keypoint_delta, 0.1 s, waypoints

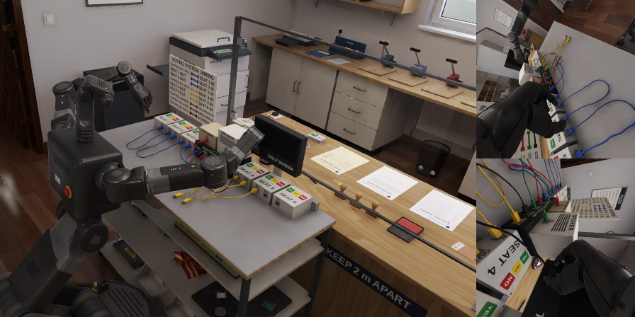R 154 901 1697, 52 70 49, -68 -1 73, 13, tips 18 27 124, 15 65 125, 7 45 63, -10 43 56, -22 42 51. L -402 868 1973, 25 94 23, -67 0 74, 20, tips 15 -22 125, 15 -71 126, 6 -43 74, -10 -40 66, -21 -39 59. Base. Camera 1941, 4 49 87, 100 -9 0

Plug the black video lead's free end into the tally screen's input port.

R487484487507501493493500508t499493500i500507500m500499506r500498506l501498505 L500500500497500502503499496t500500500i500501500m500499500r500500500l501500499 B499500500
